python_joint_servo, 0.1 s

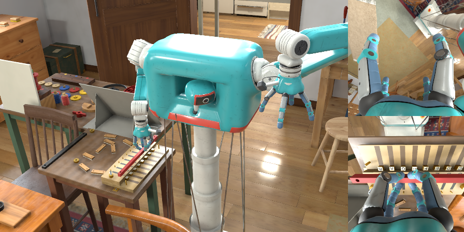R joints -57 35 -21 140 8 -75 69, 17 -309 93, 0 1 -100, 70 -71 0, 17, tips 0 -14 123, 14 0 123, 0 17 123, -17 0 122. L joints 14 123 14 123 -48 94 -51, 269 379 559, 0 0 -100, 1 -100 0, 126, tips 0 73 123, 73 0 123, 0 -73 123, -73 0 123. Torso joints 632. Base. Camera 1318 573 1162, -76 -41 -50, -45 89 -6
right.servo_j([-0.986, 0.606, -0.366, 2.445, 0.135, -1.302, 1.206])
right.gripper.move(0.017)
right.move_thumb(0.000, -0.014, 0.123)
right.move_index(0.014, 0.000, 0.123)
right.move_middle(0.000, 0.017, 0.123)
right.move_ring(-0.017, 0.000, 0.122)
left.servo_j([0.237, 2.142, 0.248, 2.143, -0.836, 1.632, -0.891])
left.gripper.move(0.126)
left.move_thumb(0.000, 0.073, 0.123)
left.move_index(0.073, 0.000, 0.123)
left.move_middle(0.000, -0.073, 0.123)
left.move_ring(-0.073, 0.000, 0.123)
torso.move(0.632)
base.move(0.000, 0.000, 0.000)

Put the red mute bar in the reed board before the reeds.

right.servo_j([-0.975, 0.576, -0.424, 2.382, 0.074, -1.261, 1.218])
right.gripper.move(0.002)
right.move_thumb(0.000, 0.001, 0.115)
right.move_index(-0.005, 0.001, 0.111)
right.move_middle(-0.002, -0.005, 0.111)
right.move_ring(0.004, 0.001, 0.111)
left.servo_j([0.236, 2.144, 0.249, 2.143, -0.834, 1.631, -0.891])
